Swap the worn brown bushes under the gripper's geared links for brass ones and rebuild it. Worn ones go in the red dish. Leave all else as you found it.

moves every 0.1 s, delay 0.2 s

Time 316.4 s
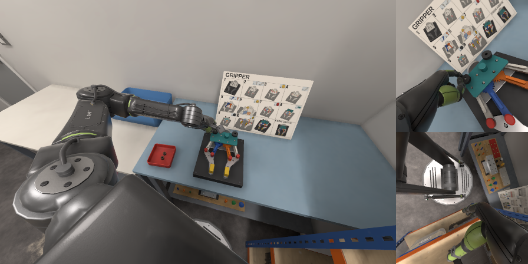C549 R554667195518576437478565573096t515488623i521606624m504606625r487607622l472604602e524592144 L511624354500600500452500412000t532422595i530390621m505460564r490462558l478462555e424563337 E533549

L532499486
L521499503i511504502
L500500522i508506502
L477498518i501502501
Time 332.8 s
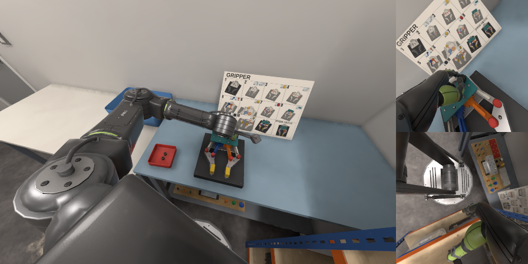C549 R554667195517576437478565573096t515488623i521606624m504606625r487607622l472604602e524592144 L541624344500600500453500412000t532422595i525384619m505460564r490462558l478462555e455570343 E533549

L475498518i501502501
L467499499
L486500488i499500500
L513500484
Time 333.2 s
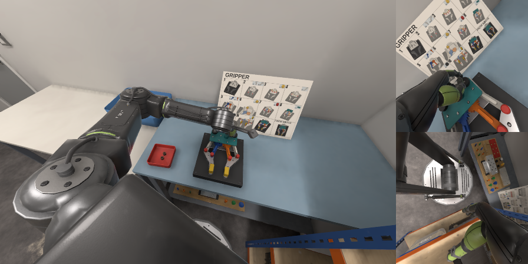C549 R554668195517576437478565573096t515488623i521606624m504606625r487607622l472604602e524592144 L535624349500600500452500412000t532422595i529391622m505460564r490462558l478462555e448569343 E533549

L528499484e531502503
L530499486i503501500e530502502
L518499504e512499501
L497499525i504504502e488494501
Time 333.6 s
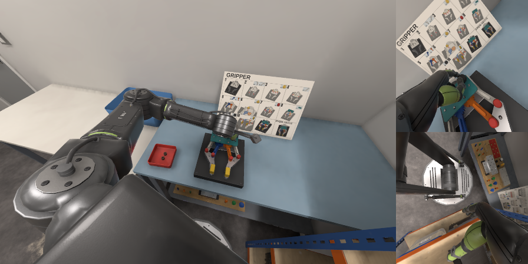C549 R554667195518576437478565573096t515488623i521606624m504606625r487607622l472604602e524592144 L541624344500600500454500411000t532422595i523384619m505460564r490462558l478462555e455570343 E533549

L475498518
L465499499i501501500
L475499494
hold
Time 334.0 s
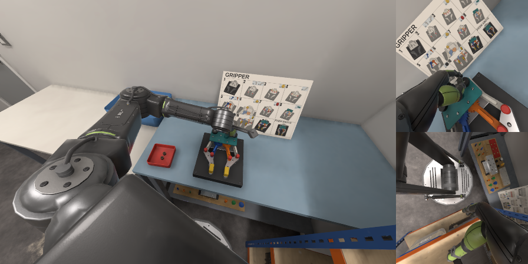C549 R554667195517576437478565573096t515488623i521606624m504606625r487607622l472604602e524592144 L534623349500600500452500412000t532422595i529390621m505460564r490462558l478462555e448568344 E533549

Li500499500
hold
L501500500
hold
